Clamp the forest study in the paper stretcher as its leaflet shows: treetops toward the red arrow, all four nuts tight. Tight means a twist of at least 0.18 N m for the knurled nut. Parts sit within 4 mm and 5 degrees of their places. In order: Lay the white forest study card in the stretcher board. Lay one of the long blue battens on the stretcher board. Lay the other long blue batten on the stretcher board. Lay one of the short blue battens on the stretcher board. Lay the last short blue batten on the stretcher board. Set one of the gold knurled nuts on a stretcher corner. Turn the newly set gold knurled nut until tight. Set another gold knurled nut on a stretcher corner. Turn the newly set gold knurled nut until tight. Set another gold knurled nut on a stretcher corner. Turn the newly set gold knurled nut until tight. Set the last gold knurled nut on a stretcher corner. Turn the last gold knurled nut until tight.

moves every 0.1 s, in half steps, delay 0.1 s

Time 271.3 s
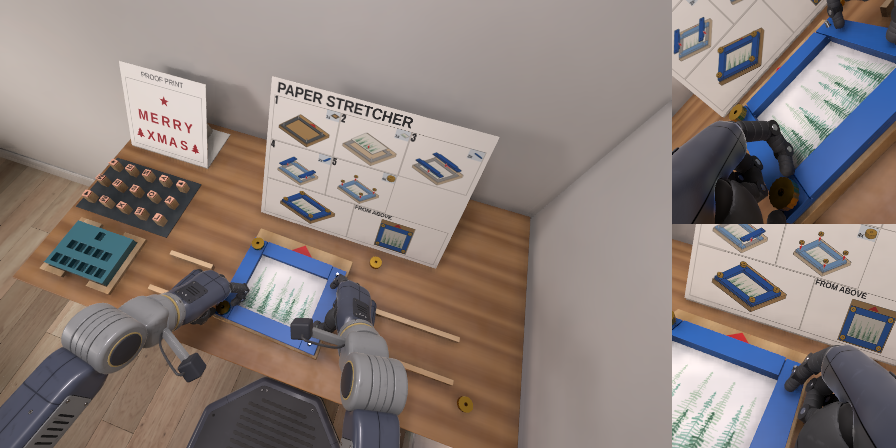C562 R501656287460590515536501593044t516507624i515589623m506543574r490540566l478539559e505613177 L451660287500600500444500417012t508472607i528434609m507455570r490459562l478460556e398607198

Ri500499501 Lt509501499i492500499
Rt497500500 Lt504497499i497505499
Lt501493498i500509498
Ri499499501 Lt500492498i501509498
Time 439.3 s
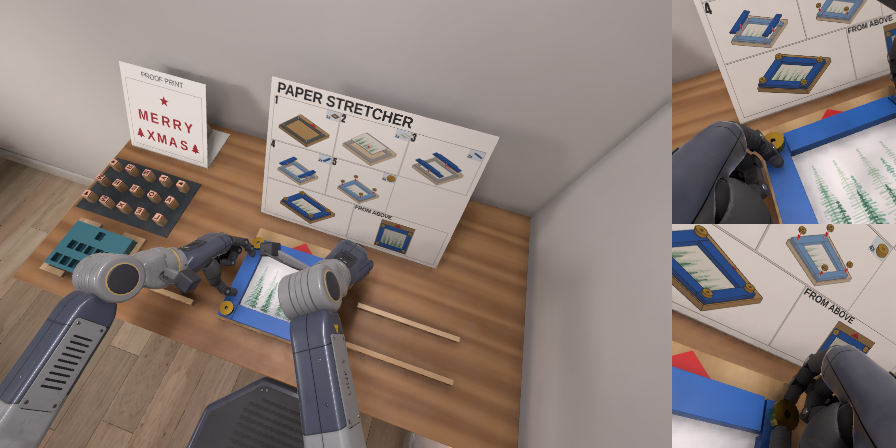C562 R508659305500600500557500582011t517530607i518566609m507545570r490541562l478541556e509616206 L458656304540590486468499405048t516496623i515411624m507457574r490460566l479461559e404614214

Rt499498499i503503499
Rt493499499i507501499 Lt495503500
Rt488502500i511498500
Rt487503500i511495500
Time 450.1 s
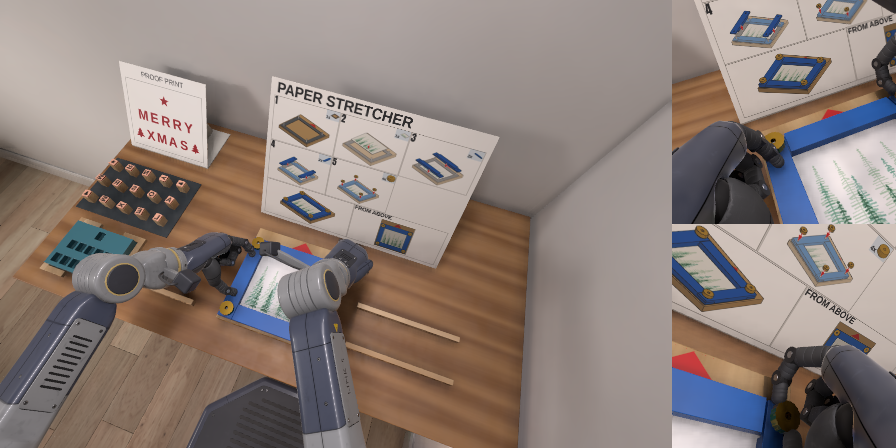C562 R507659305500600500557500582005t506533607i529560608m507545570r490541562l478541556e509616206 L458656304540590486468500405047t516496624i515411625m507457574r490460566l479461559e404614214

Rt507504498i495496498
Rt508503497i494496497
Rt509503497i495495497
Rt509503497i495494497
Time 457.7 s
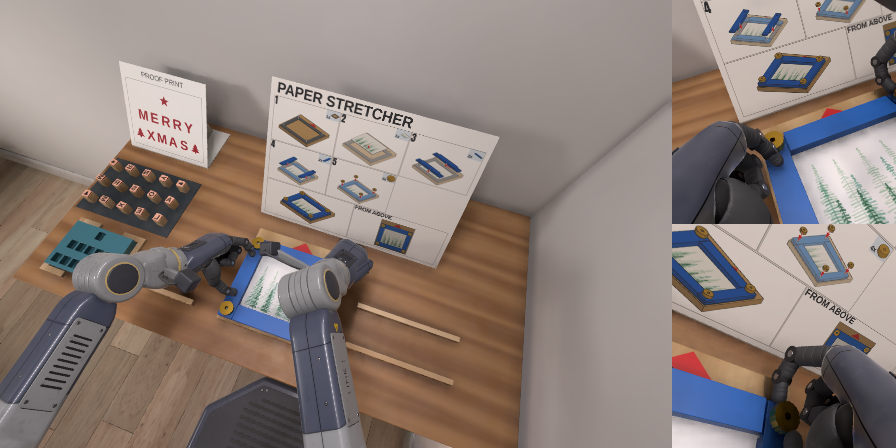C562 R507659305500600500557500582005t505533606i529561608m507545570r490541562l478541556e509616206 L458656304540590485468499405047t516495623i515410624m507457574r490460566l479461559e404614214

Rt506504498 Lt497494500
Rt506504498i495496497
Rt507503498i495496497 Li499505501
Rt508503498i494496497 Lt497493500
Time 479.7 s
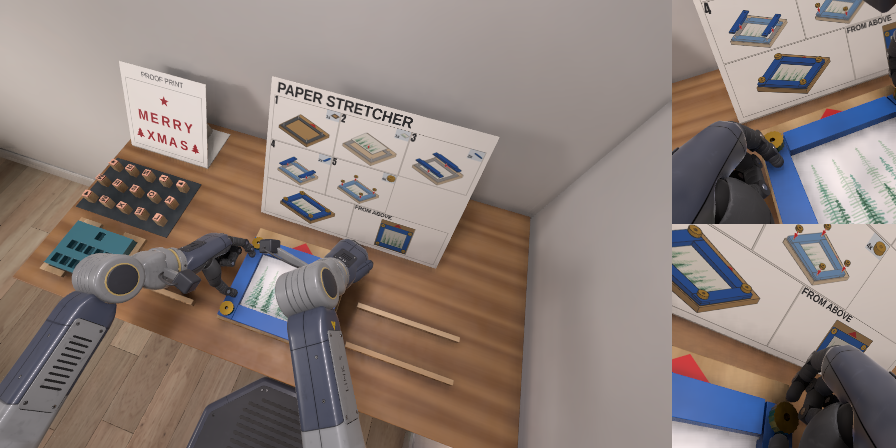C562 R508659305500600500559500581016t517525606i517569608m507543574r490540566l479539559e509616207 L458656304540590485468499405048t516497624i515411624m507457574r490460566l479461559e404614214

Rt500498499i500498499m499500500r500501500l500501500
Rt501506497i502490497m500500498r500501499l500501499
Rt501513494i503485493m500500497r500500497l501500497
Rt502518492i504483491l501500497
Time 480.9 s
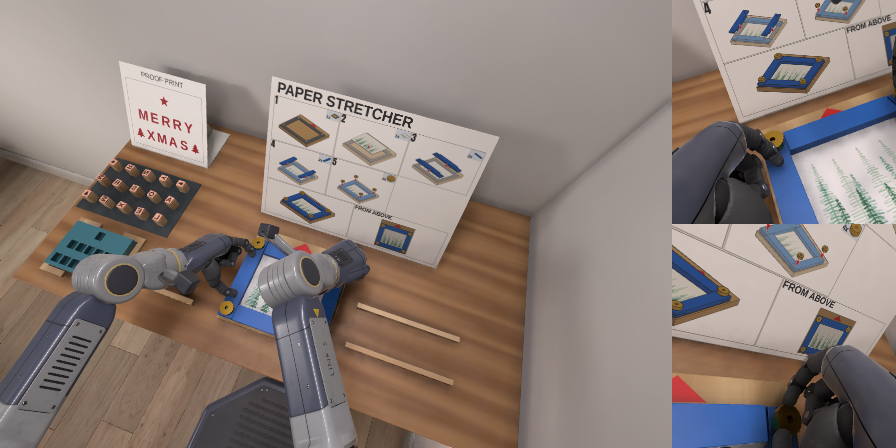C562 R507659306500600501577499564010t514529607i518565608m506544565r490541558l478541553e507615212 L458656304540590485468499405048t516496624i515410624m507457574r490460566l479461559e404614213

R504502494498536500500
R507502493498530500500t505510496i502489495r500501500
Rt501500500i500499500m500499501r500499501l500500501 Lt496496500
R505502492498502500500t501498500i499502500 Li498502500
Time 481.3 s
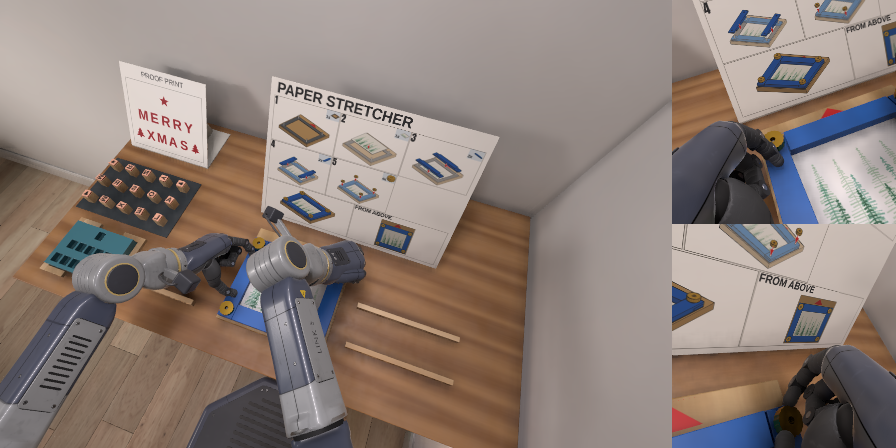C562 R507659306500600501590499545011t512529607i518564608m506545563r490542556l478541551e505613218 L458656304540590485467499405048t516497624i516410624m507457574r490460566l479461559e404614213

R504502494498492500500t500497500i499503500 Lt496495500
R504502498500486500500t499496500i499504500
R502502500500482500500t500495501i499505500m500500503r500500502l500499501 Li498502500
R500500500500486500500t502497499i499504499m500500506l500500503 Lt496494500
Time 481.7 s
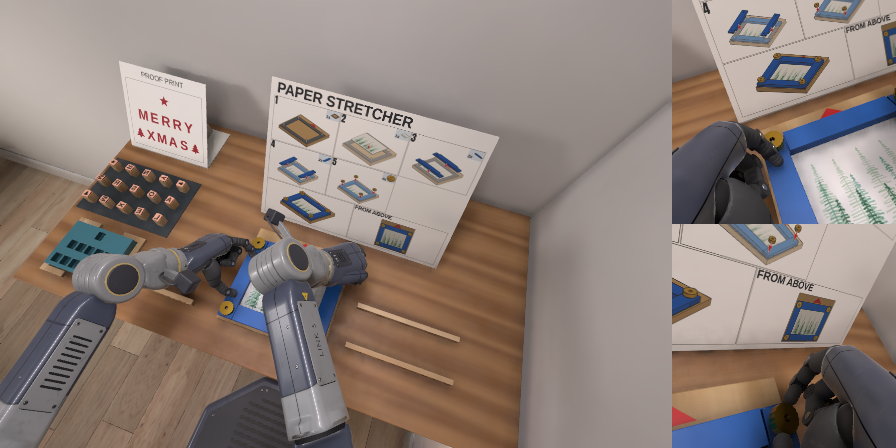C562 R508659305501600500588499548015t513526607i518567609m506543564r490541557l478541552e506614216 L458656304540590485467499405048t516496624i515410624m507457574r490460566l479461559e404614214

Rt503499499m500500506r500501505l501498505
Rt503500499i500500499m500500506r500500504l501499503 Li498503501
Rm500500504l500500502 Lt497493500
Rm500500503r500500502l500500502
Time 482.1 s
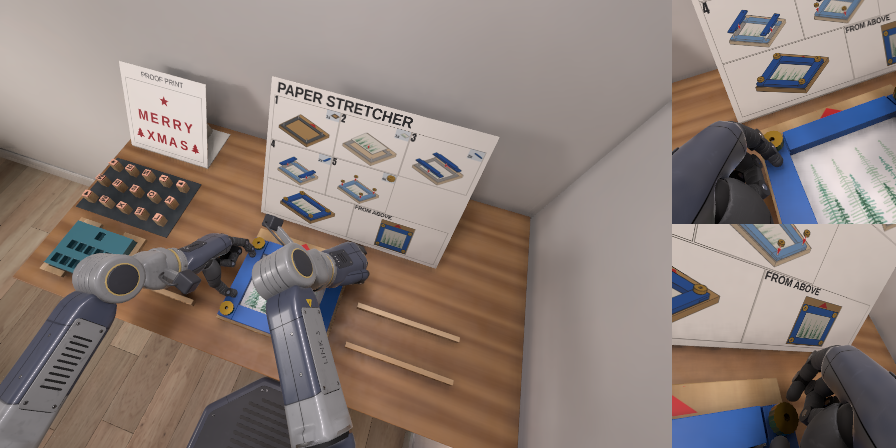C562 R508659305501600500584499554019t515523606i517571608m506543571r490541562l478540557e506614215 L458656304540590485467499405048t516496623i515410624m507457574r490460566l479461559e404614214

Rr500500502l501499503
Rl501499502 Lt497492500
R500500502500490502500r500500502
R500500502500476502500
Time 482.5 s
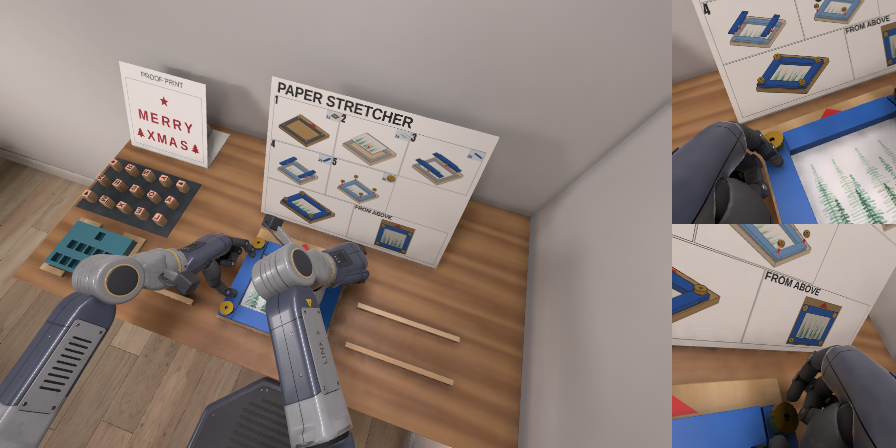C562 R508659305501600500584499555019t516523606i517571608m506543574r490541564l479539559e506614215 L458656304540590486467500405048t516496623i515410624m507457574r490460566l479461559e404613213

R502502500500466500500r500499501 Lt497491500i498504500
R500502500500464500500m500500501
R500500500500472500500 Li499504500
R500500500500486500500
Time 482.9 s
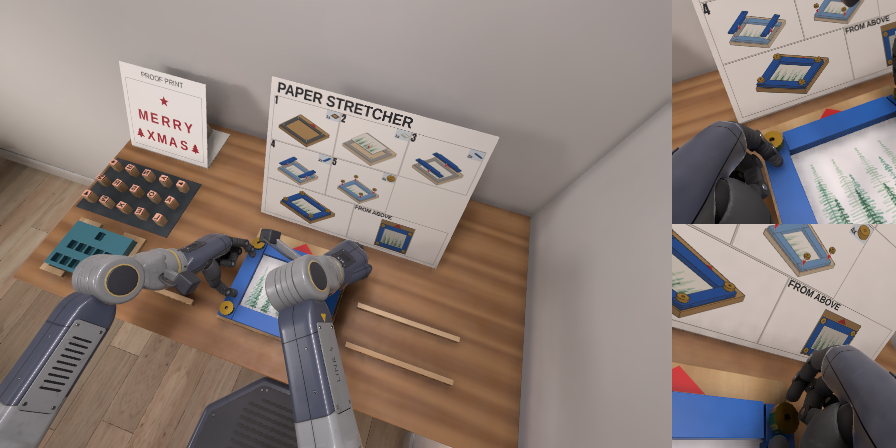C562 R508659305500600500568500573019t516523606i517571607m506543574r490540566l479539559e508615210 L458656304540590486467500405047t516496623i515410624m507457574r490460566l479461559e404613213

Lt498490500
Li499505500
Rt501504500i500496500
Rt501512500i501489500 Lt498490500
Rt501505499i501496499m500500499
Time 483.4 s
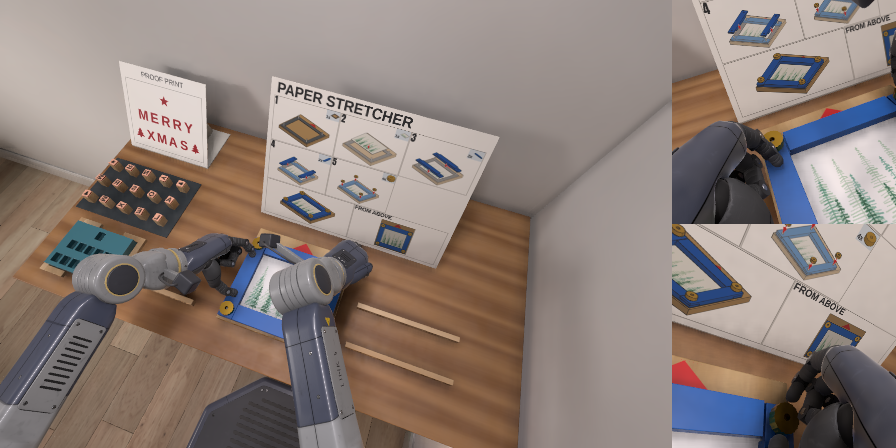C562 R508659305500600500566500575016t517525606i517568608m506543575r490540566l479539559e508616209 L458656304540590485467499405047t516495623i515410624m507457574r490460566l479461559e404614214

Rt501500500i500498500m500501500
Rt500503498i501494497m500500499r500500499l500500499 Lt497490500i499506501
Rt501511495i503486494m500500497r500500497l500500498
R500500502500502500500t502518492i504482490l501500497 Lt497490500
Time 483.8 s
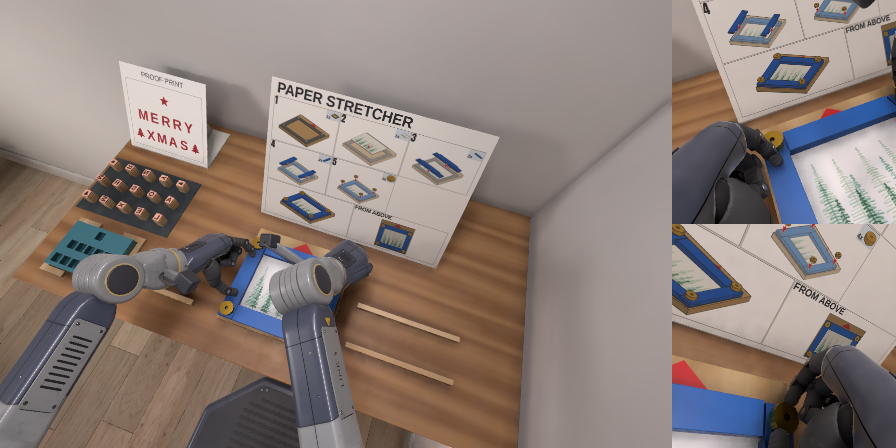C562 R508659305500600500566500575011t517528606i518564607m506543574r491540565l479539559e508616209 L458656304540590486467499405045t517493624i515410624m507457574r490460566l479461559e404614214

R500500502500512500500m500500497r500500497
R498500502500522500500t502520491i503480490m500500497r500500497l501501497
R500500500500526500500i504480489m500500497
R500500500500528500500m500500497r500500497l500500498 Li499506500
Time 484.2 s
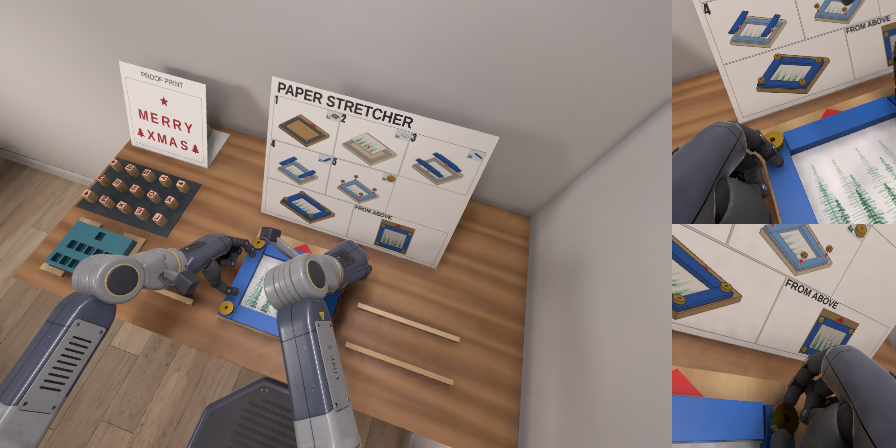C562 R508659305500600500574500567010t516528607i519564608m507543570r491540561l479540555e508615211 L458656304540590486468500405044t517492624i515410624m507457574r490460566l479461559e404613213

R500502500500528500500t504520489m500500497r499500497l500500498
R500502498500528500500
R500502498500528500500m500500497r500501498l500501498
R500502498498528502500t506515493i502484492r500501499
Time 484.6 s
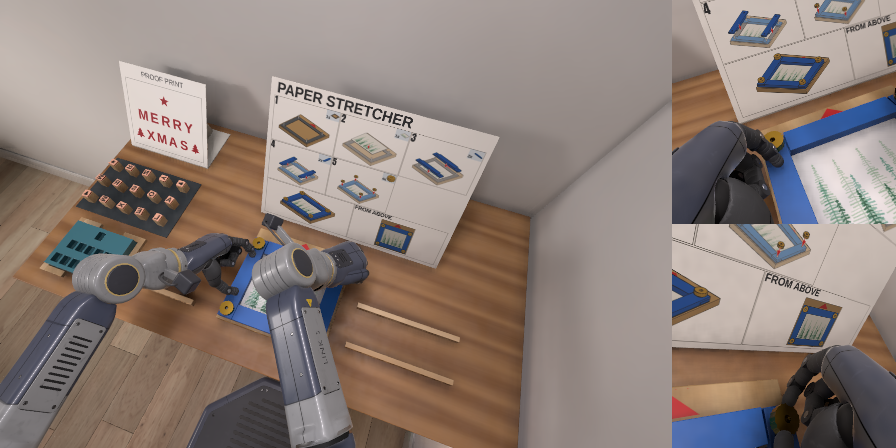C562 R508659305500600501586499551010t513529607i519564608m507543566r490540558l479540553e506614215 L458656304540590486467499405044t517492624i515410624m507457574r490460566l479461559e404614214

R500502498498518502500t503505498i501494498m500500501r500500501l501500500 Lt497492500
R500502500500504500500t501499500i500501500l500499501
R500502500500494500500t500497500i499502500
R500502500500486500500t500495501i499504500
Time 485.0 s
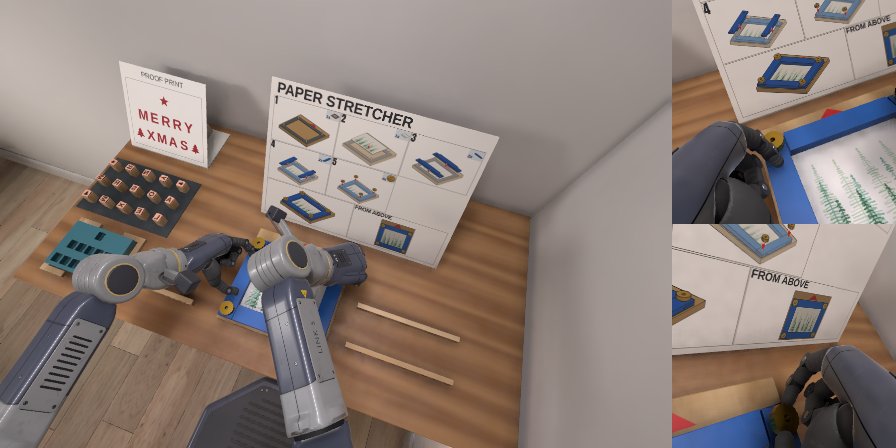C562 R508659305500600500590500544011t512528607i520565608m507543566r490540559l479540553e505614218 L458656304540590486467499405044t517492624i515410624m507457574r490460566l479461559e404614214

R500500502500482500500t500495501i499504500 Lt497493499
R500500502500484500500t502497499i498505499m500500503r500500502l500500503
R500500500500490500500t503499499m500500505r500499503
Rt504500499m500500506r500501504 Lt496495500
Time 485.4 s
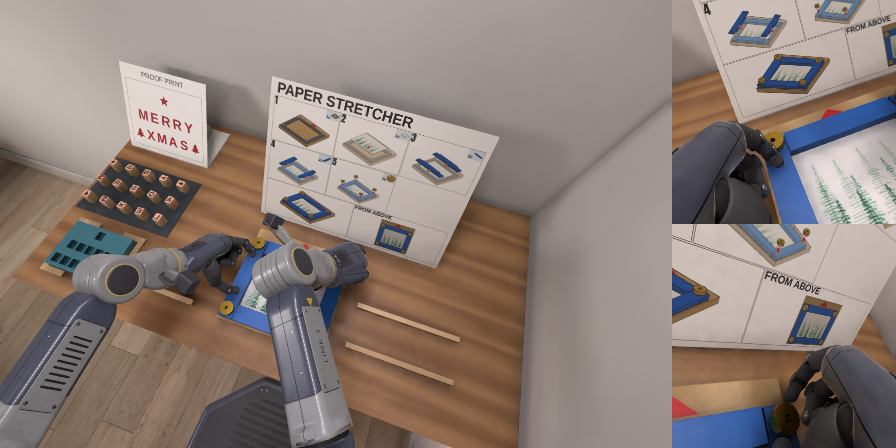C562 R508659305500600500584500554019t513523607i518570608m507543568r490540560l478539555e506614215 L458656304541590486468500405042t517490623i515411624m507457574r490460566l479461559e404614213

Rr500501504l500500502
Rm500500503
Rt501500500r500500502l500500502 Li498506500
Rr500500502
R500500500500498500500l501500502 Lt497496500
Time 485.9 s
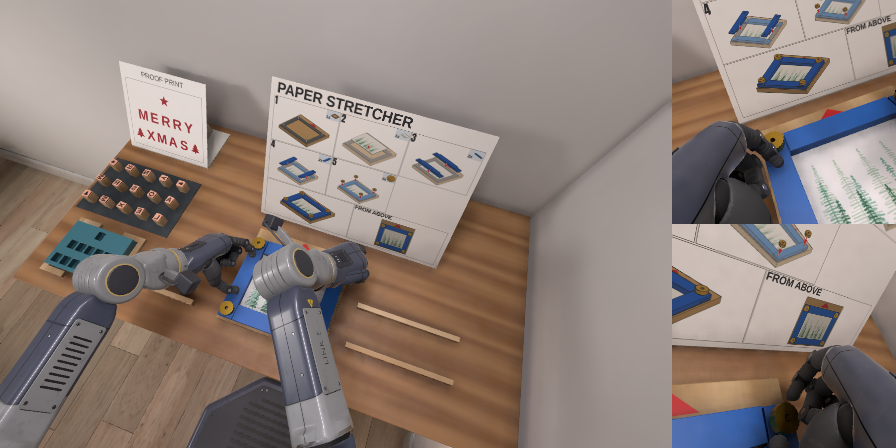C562 R508659305500600500584500554019t516523606i517571608m507543574r490540565l478539557e507614215 L458656304541590486468500405042t517490623i515411624m507457574r490460566l479461559e404613213

R500500500500492500500
R502502500500484500500
R502502500500476500500
R500502498500474500500 Lt497496500
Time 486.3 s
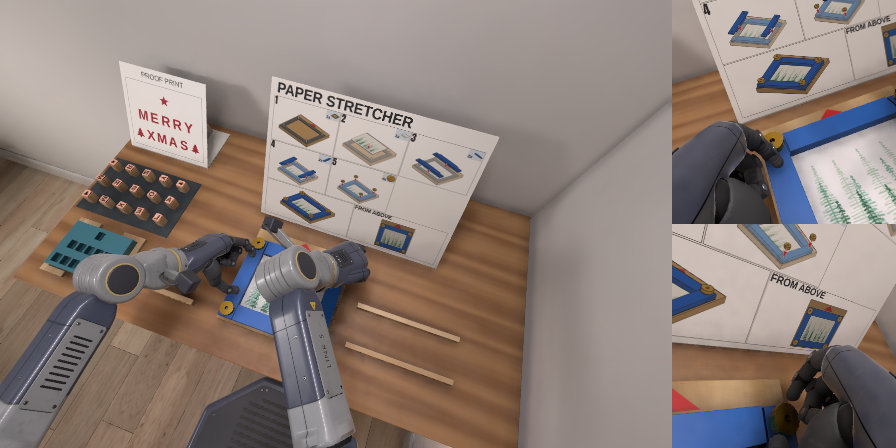C562 R508659305500600500580500559019t517523606i517571608m506543574r490540566l479539559e507615213 L458656304541590486467500405042t517491623i515411624m507457574r490460566l479461559e404614214

R500500498500476500500 Lt497497500
R500500500500480500500 Li499505501
R500500500500488500500
hold
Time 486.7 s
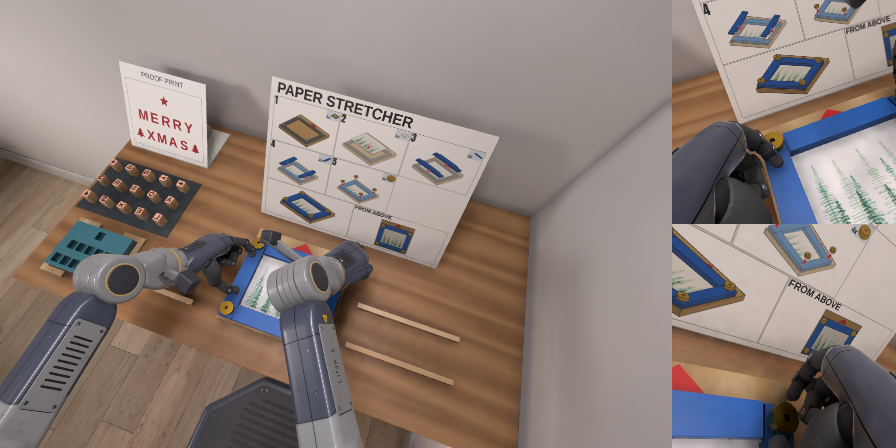C562 R508660305500600500569500573019t517523606i517571608m506543574r490540566l479539559e508615209 L458656304540590486467500405042t517491623i515411624m507457574r490460566l479461559e404614214

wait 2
L499520492t496498501
L499518492
Li499504500
Lt498499500
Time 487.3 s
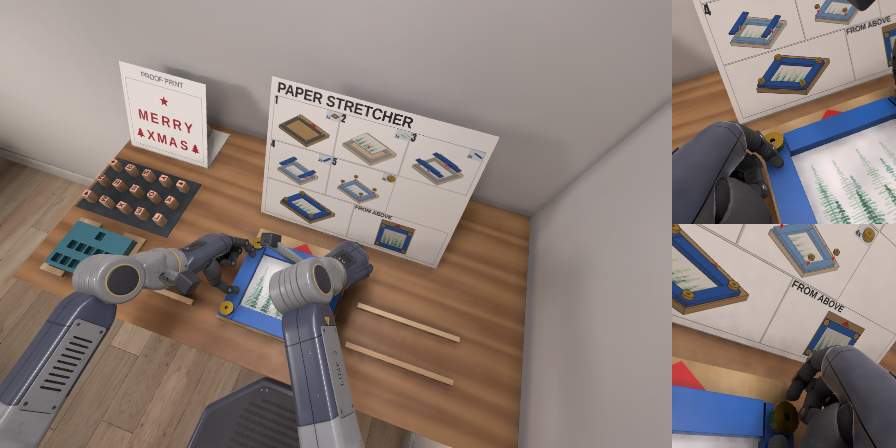C562 R508660305500600500567500574019t517523606i517571608m506543574r490540566l479539559e508616209 L458656304540590486468500405041t516490624i515411625m507457574r490460566l479461559e404614213

R500500500
Lt498500500
Lt497500500
Rt501505500i500495500 L497516492t497501500
Li500503500
Ri500495500
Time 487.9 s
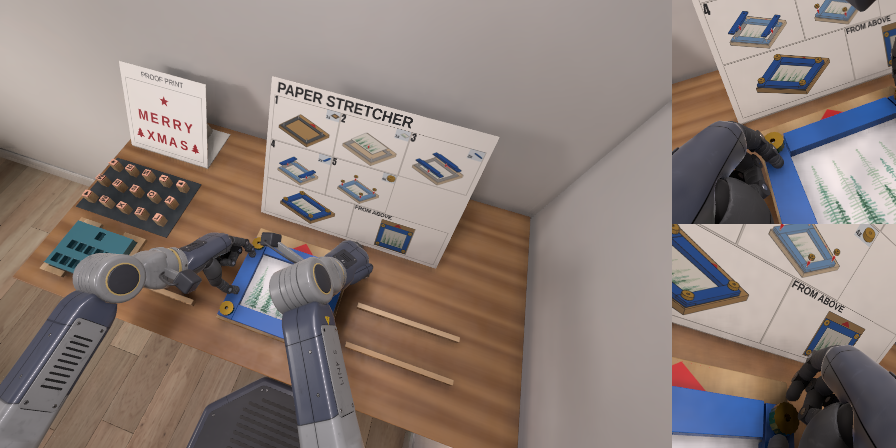C562 R508660305500600500567500574018t517524606i517570608m506543574r490540566l479539559e508615209 L458656304540590486467499405042t517491624i515411624m507457574r490460566l479461559e404614214

Rt500498500i501495500 Lt497502499
Ri501495500
Ri501495500 Li499503500
Rt500501499i500499499 Lt497502500
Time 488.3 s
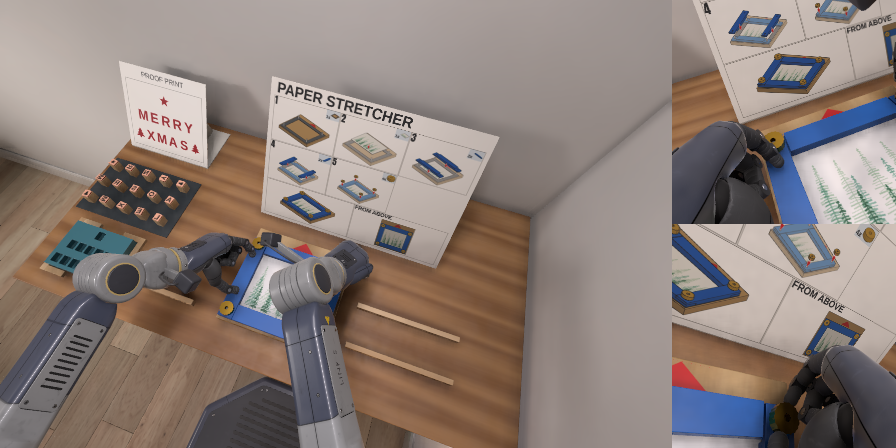C562 R508660305500600500567500574014t517525607i518564608m507543574r490540566l479539559e508616209 L458656304540590486468500405042t517491623i515411624m507457574r490460566l479461559e404614213

Rt500506498i500496497m500500498r500500498l500500498
Rt500509497i501493496m500500497r500500497 Lt497502500i499502500
Rt500508497m500500497l501500497
Rt501509497i502490496m500500497r500500497 Lt495503500
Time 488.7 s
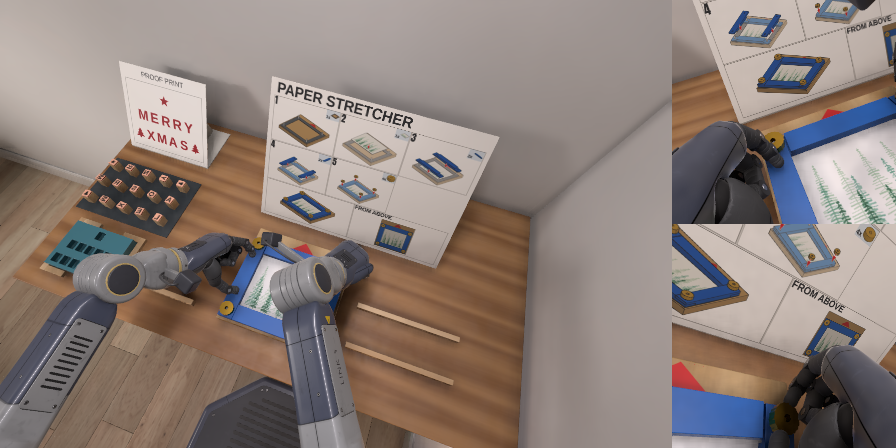C562 R508660305500600500567500574011t517527606i518563607m507543573r490540565l479539558e508615209 L458656304540590486468500405042t517491623i515411624m507457574r490460566l479461559e404613213

Rm500500497r500500497l501501498
Rm500500497l500500498
Rm500500497r500500497l500500498
hold
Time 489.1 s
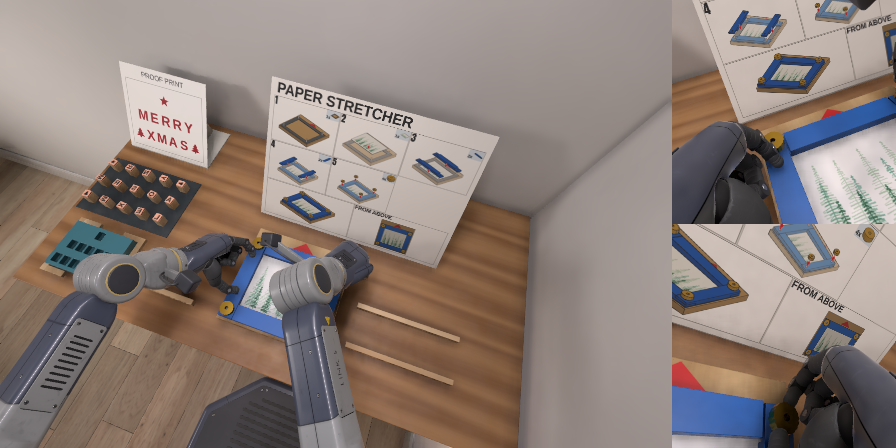C562 R508660305500600500567500574010t518528607i518563608m507543569r490540561l479540555e508615209 L458656304540590486468499405042t516491623i515411624m507457574r490460566l479461559e404614214

Rm500500497r500500497l500501498 Lt496504501
Li499502501
Rm500500497r499501498l500501498
Lt495505500
Lt495506499
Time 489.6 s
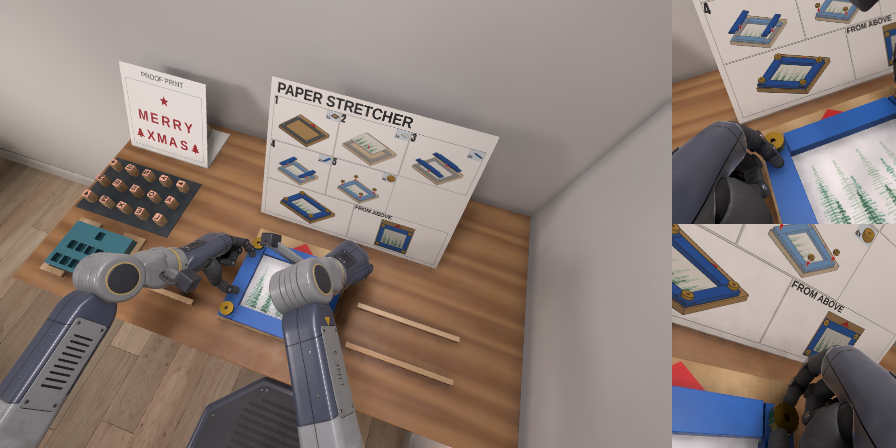C562 R508660305500600500567500574010t518528607i518563608m507543564r490541558l479541552e508615209 L458656304540590485468499405042t516491624i515412624m507457574r490460566l479461559e404614214

Rm500501499r500501499l500501499 Li499501500
Lt495507499
hold
Rr500501499 Li499500500
Lt495506500
hold
Rt501506498i501496498m500500501r500499501l500500501 Lt495506500
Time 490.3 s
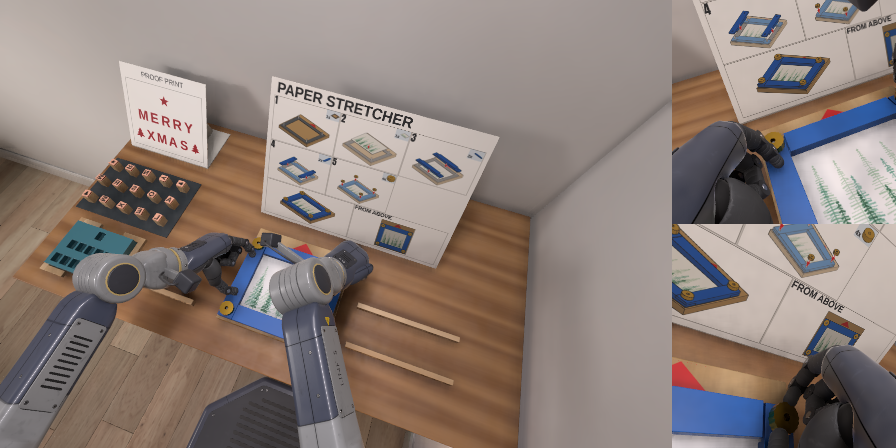C562 R508660305500600500567500574011t518528607i518563608m507544563r490542556l478542551e508616209 L458656304540590486468499405045t516494624i515411624m507457574r490460566l479461559e404614214

Rt500498500i500504500m500500502r500499502l500499502 Lt495506499
Rt499497500i501505500m500500503r500499503 Lt495506499i499500499
Rt495498500i505503500m500500503r500500503l501499502 L499516492
Rt491500500i509500500
Rt489502500i511497500m500500502r500500502l501500502
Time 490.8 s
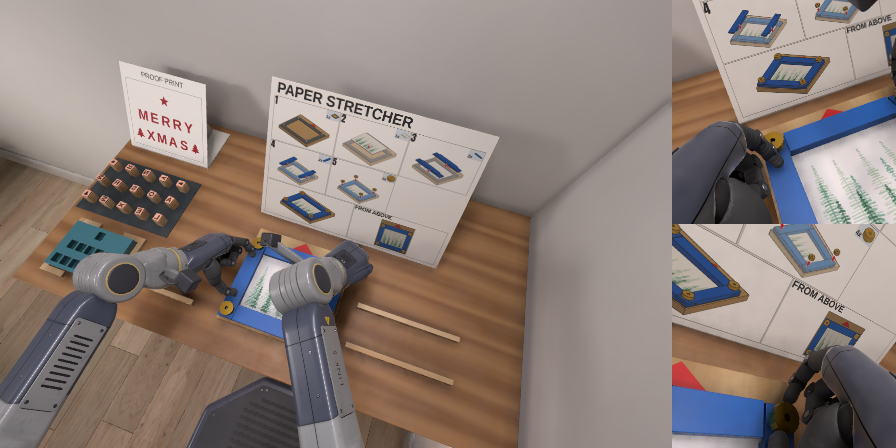C562 R508660305500600500567500574015t516526607i520568608m507544566r490541559l478541553e508616209 L458656304540590485468499405047t515496623i515411624m507457574r490460566l479461559e404614214

Rt491503500i507495500
Rt498506499i501493499m500500502 Li499499501
Rt504511498i495490497r500500501
Rt508513496i494488495l500500501
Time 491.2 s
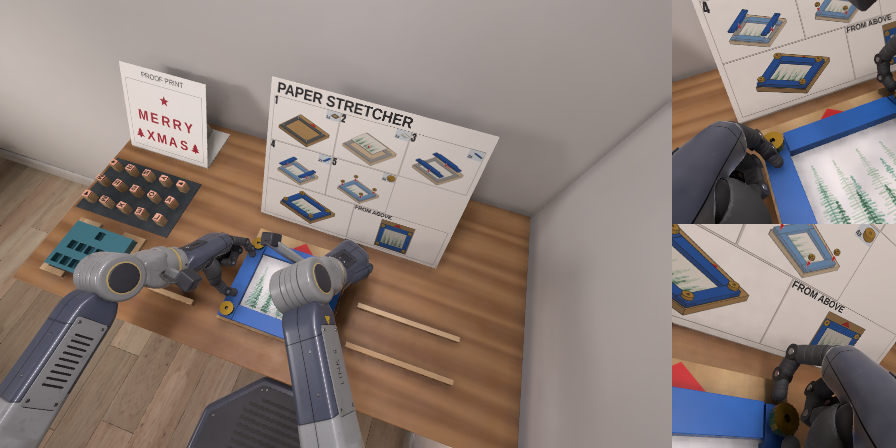C562 R508660305500600500567500574010t505529607i530563608m507544568r490541561l479541555e508615209 L458656304540590485468499405048t515496623i515411623m507457574r490460566l479461559e404614214

Rt509510497i495491496
hold
Rt508508496i494492495m500500501
Rt508509496r500499501 Lt496502500i499499500
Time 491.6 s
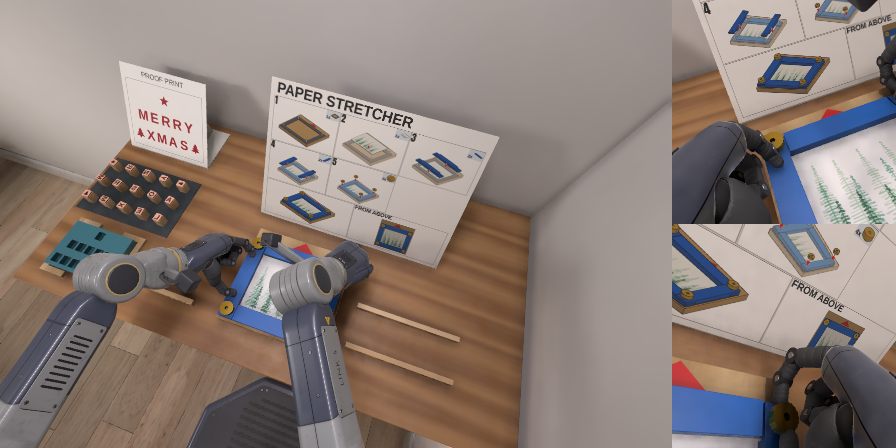C562 R508660305500600500567500574006t509531607i528560608m507544569r490541562l479541556e508615209 L458656304540590485468499405048t514497623i515411624m507457574r490460566l479461559e404614214

Rt509508495i494491495 Lt498502500
Rt511509495i495491495
Ri495490495 Lt498502500
Rt512509495 L499514492
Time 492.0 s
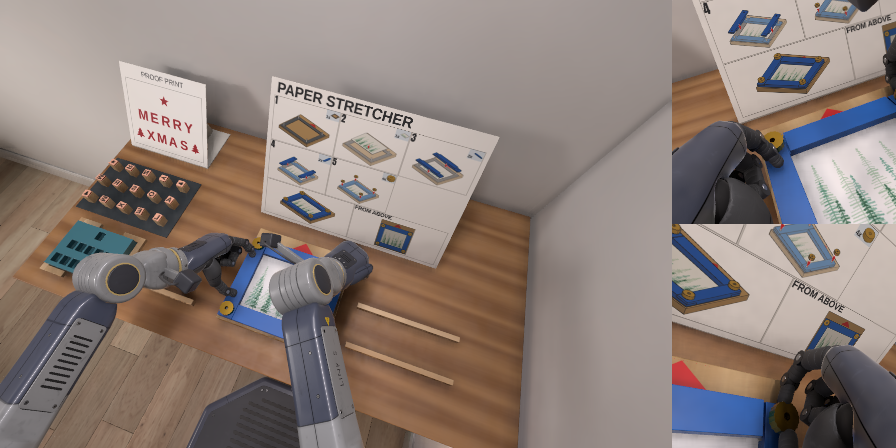C562 R508660305500600500567500574007t509532607i523563608m507544570r490540562l479541556e508616209 L458656304540590485468499405048t515497624i515411624m507457574r490460566l479461559e404614214

Ri499490495
Rt506497500i499501500 Lt498502500
Rt504495500i499506500
Rt503495500i499506500
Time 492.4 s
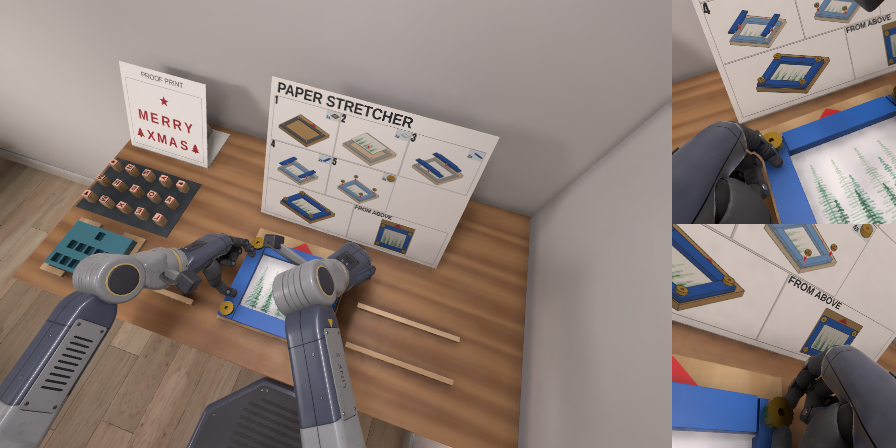C562 R509660304500600500567500574007t516531606i518562608m507544570r490540563l479541556e508616208 L458656304540591485468499405048t514496624i514410624m507457574r490460566l479461559e404614214

Rt499497500i502504500
Rt493500500i508500500 Li500501500
Rt488502500i512497500
Rt488503500i511496500 Lt497501499
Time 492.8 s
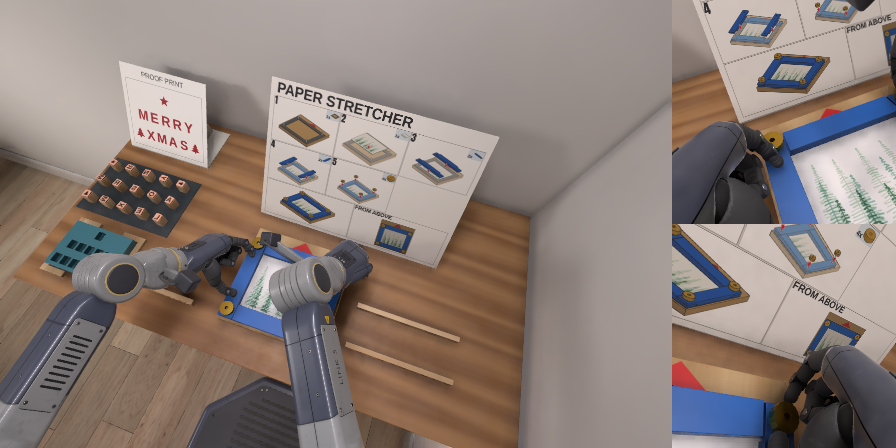C562 R508660305500600500567500574015t516526607i520568608m507544570r490540563l479541556e508615209 L458656304540590485468499405048t515496624i515411624m507457574r490460566l479461559e404614213

Rt494504499i504494499
Rt502508499i498491498
Rt507512497i494488496
Rt509510498i494490496
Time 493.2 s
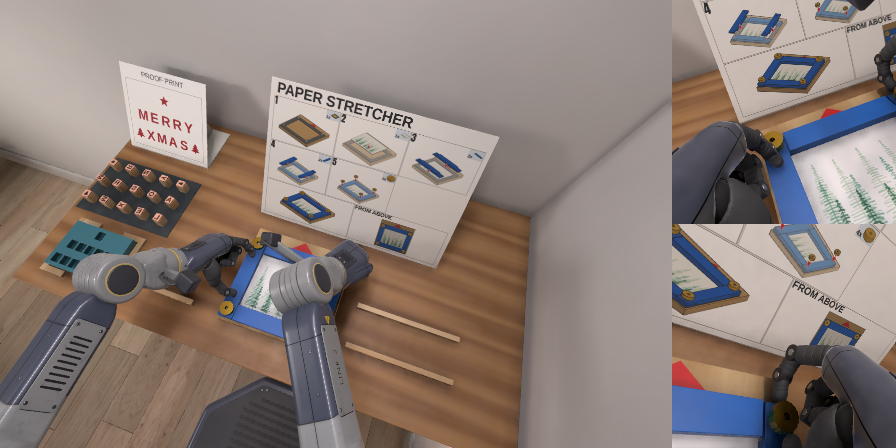C562 R508660305500600500567500574007t506531606i529561607m507544570r490540563l479541556e508615209 L458656304540590486468499405048t515497623i515410624m507457574r490460566l479461559e404613213

hold
Rt508508497
Rt509508496i495491495 Lt498500500
Ri494491495
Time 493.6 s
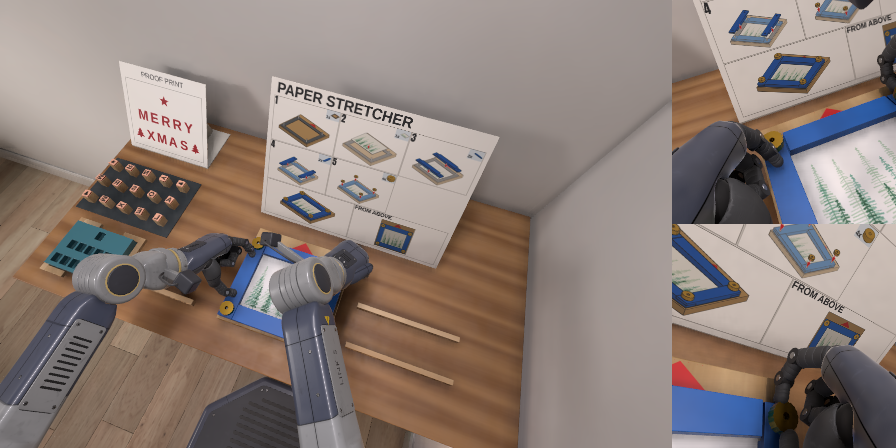C562 R508660305500600500567500574006t509532607i527561608m507544570r490540563l479541556e508615209 L458656304540590486468499405048t515497623i515410624m507457574r490460566l479461559e404613213

Rt510508495 Lt498499500
Rt510509495i495490494 Lt498499501
Rt511509495 Lt498498501
Rt509509495i498489495 Li500502501
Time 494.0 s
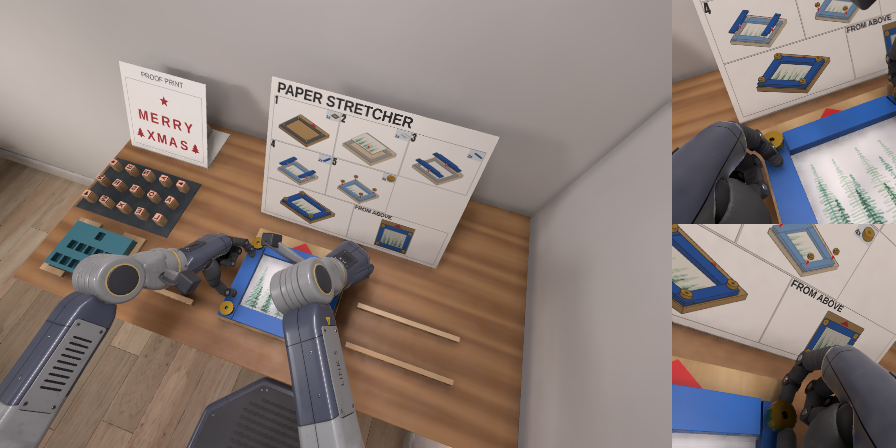C562 R509660305500600500567500574007t512532607i521563608m507544570r490540563l479541556e508616208 L458656304540591486468499405048t515496623i515410624m507457574r490460566l479461559e404613213

Rt506497500i498500500
Rt505495500i499504500
Rt504494500i499506500 Li501502500
Rt501497500i501504500
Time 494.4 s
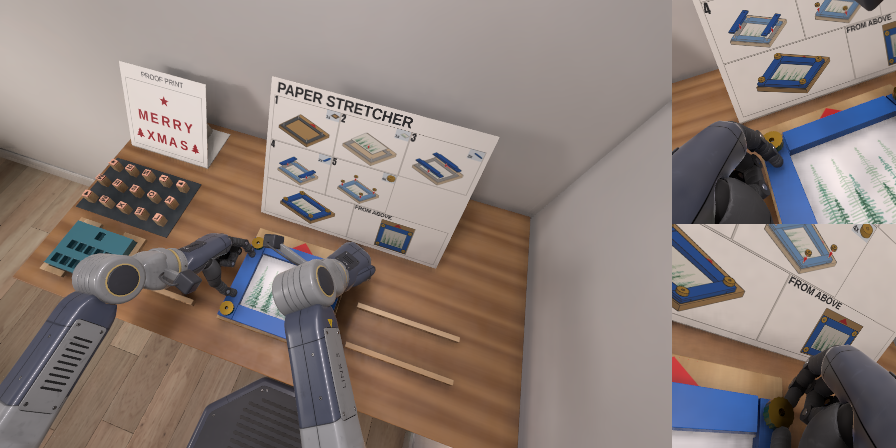C562 R509660305500600500567500574010t517529607i518564608m507544570r490540563l479541556e508616208 L458656304540591486468499405047t515496624i515410624m507457574r490460566l479461559e404614213

Rt494499500i506501500
Rt489501501i511498500 Li500502500
Rt487502501i512496500
Rt492504500i507495499 Li500503500
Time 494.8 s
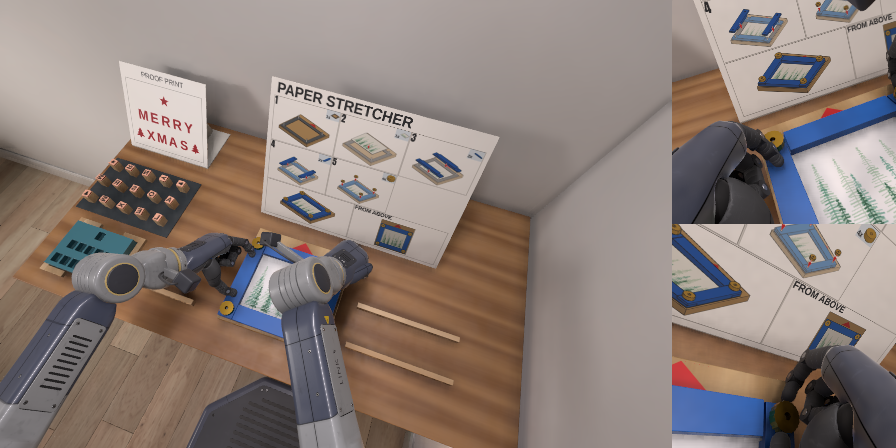C562 R508660305500600500567500574015t513526607i523567608m507544570r490540563l479541556e508615209 L458656304540590485468499405048t516496624i516410624m507457574r490460566l479461559e404614213

Rt499507499i500493498
Rt505511497i494489496
Rt507513497i493488496 Li499503501
Rt508509497i495491496
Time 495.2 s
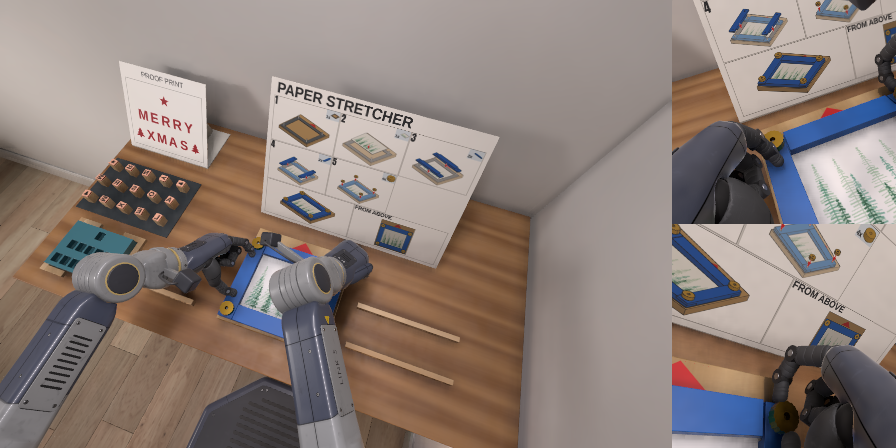C562 R508660305500600500567500574006t507532607i529561607m507544570r490540563l479541556e508615209 L458656304540590485468499405048t516496624i516410624m507457574r490460566l479461559e404614214

Rt508508497i495491496
Rt509508496i495491495 Lt497499499
Rt509508496
Rt510508495i495491494
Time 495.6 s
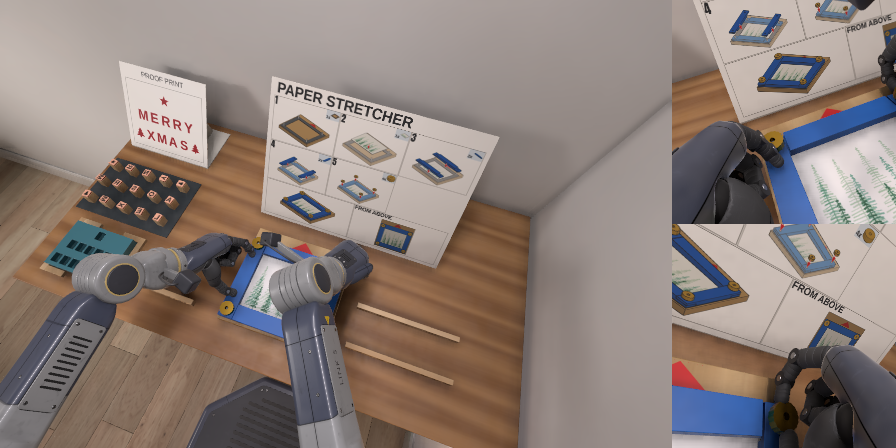C562 R508660305500600500567500574006t509532607i526561608m507544570r490540563l479541556e508615209 L458656304540590486468499405048t515496624i515411624m507457574r490460566l479461559e404613213

Rt510509495i494491495 Li500503500
Rt511509495
Lt498499500
hold
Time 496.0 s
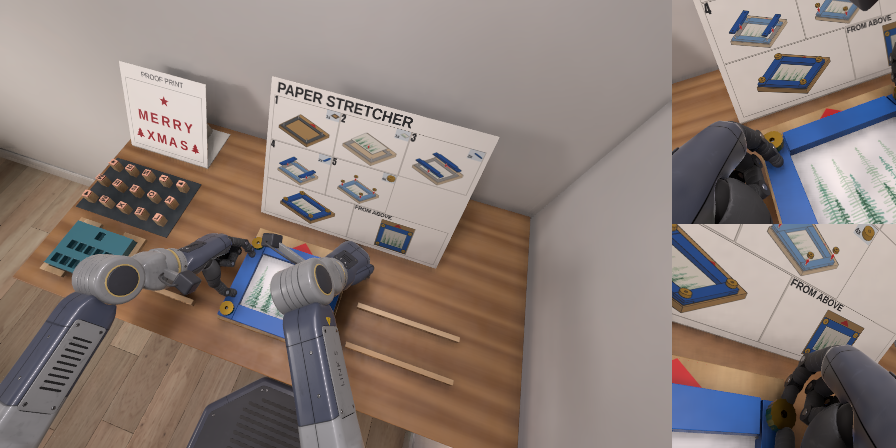C562 R509660305500600500567500574007t513531607i519563608m507544570r490540563l479541556e508616208 L458656304540591486468499405048t515496623i515410624m507457574r490460566l479461559e404613213

Rt504496500i499502500 Li500504500
Rt504495500i499506500 L501516494
Rt503495500
Rt498498500i504503500 Lt498499501
